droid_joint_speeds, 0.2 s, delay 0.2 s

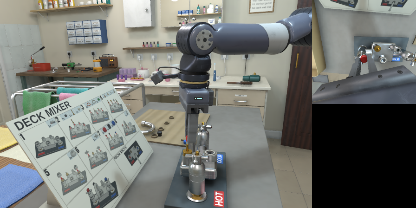R joints -40 62 25 -1 89 17, 562 426 180, 5 2 -100, 40 -91 0, 21. Torso joints 529. Base. Camera 446 941 416, 35 -89 -28, -93 -35 -4

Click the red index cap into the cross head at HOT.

[-0.04, -0.02, 0.18, 0.00, -0.16, 0.04, 1.00, 0.000, 0.000, 0.000, 0.00]
